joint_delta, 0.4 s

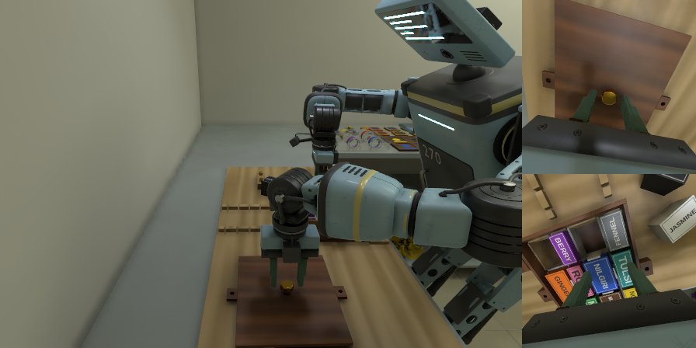R joints 114 23 -91 107 89 -88 -91, 440 -52 108, 1 1 -100, -9 -100 -1, 64. L joints 107 43 -91 80 87 -85 -53, 578 292 54, -1 0 -100, -100 1 1, 45. Torso joints 436. Base. Camera 663 809 511, -5 -92 -39, -100 5 2

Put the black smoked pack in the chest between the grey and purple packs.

R501582496396505504475500 L503501501502500498501500 T498 B500500500
